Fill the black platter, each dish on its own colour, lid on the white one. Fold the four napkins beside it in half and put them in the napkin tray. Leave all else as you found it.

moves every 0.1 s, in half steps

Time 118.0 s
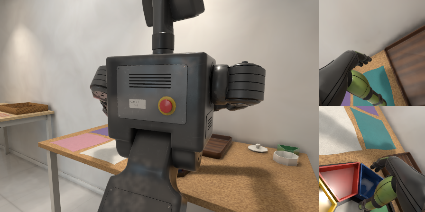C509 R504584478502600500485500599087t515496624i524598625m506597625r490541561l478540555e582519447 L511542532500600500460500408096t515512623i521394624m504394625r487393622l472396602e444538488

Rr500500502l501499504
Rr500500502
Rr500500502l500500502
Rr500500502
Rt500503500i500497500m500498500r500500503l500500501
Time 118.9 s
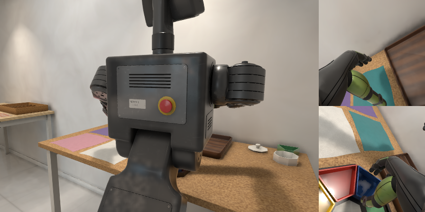C509 R505578478501600500487500599061t515509624i523584625m506585625r490541566l479539559e583515447 L511542532500600500460500408096t515512623i521394624m504394625r487393622l472396602e444538488

R552456492500516503500t500511500i500488500m500488500
R577478491500524500500t500510500i500488500m500488500
R591494489500528500500t500509500i500495500m500495500
R594498489500528500500t500504500i500495500m500495500
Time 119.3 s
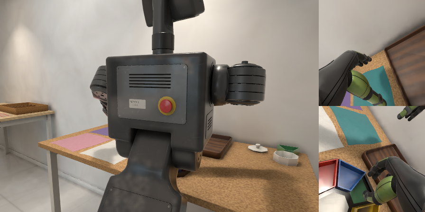C509 R519572476500600500502500600034t515521625i523570625m506571625r490541566l479539559e594512442 L511542532500600500460500408096t515512623i521394624m504394625r487393622l472396602e444538488

R591498489500528500500t500503500m500496500
R591496489499528498500t500501500i500499500m500499500
R591496489499528498500t501508498i500496499m500497499r500500499l500500499
R594498489500528500500t500501500i500499500m500499500r500499500l501500500
